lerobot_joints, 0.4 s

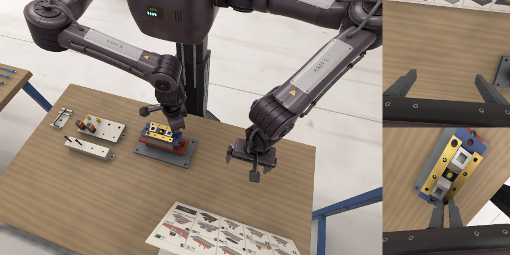R joints 93 -5 -109 95 -70 2 61, 354 89 149, 0 -1 -100, -79 -62 1, 9. L joints 112 69 -129 108 -70 2 -53, 423 362 172, 0 0 -100, 1 -100 0, 110. Torso joints 870. Base. Camera 709 287 857, -46 -18 -87, -31 95 -3
{"right_j1.pos": 93.3, "right_j2.pos": -4.8, "right_j3.pos": -109.5, "right_j4.pos": 94.7, "right_j5.pos": -70.3, "right_j6.pos": 1.6, "right_j7.pos": 61.0, "right_grip.pos": 8, "left_j1.pos": 111.5, "left_j2.pos": 68.9, "left_j3.pos": -128.6, "left_j4.pos": 107.9, "left_j5.pos": -70.1, "left_j6.pos": 1.5, "left_j7.pos": -52.9, "left_grip.pos": 100, "t1.pos": 870.3, "forward.pos": 0.0, "left.pos": 0.0, "turn_left.pos": 0.0}

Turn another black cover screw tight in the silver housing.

{"right_j1.pos": 93.9, "right_j2.pos": -4.9, "right_j3.pos": -109.9, "right_j4.pos": 95.2, "right_j5.pos": -69.7, "right_j6.pos": 1.7, "right_j7.pos": 57.0, "right_grip.pos": 22, "left_j1.pos": 111.5, "left_j2.pos": 68.9, "left_j3.pos": -128.6, "left_j4.pos": 107.8, "left_j5.pos": -70.1, "left_j6.pos": 1.5, "left_j7.pos": -53.0, "left_grip.pos": 100, "t1.pos": 870.4, "forward.pos": 0.1, "left.pos": -0.1, "turn_left.pos": 0.0}
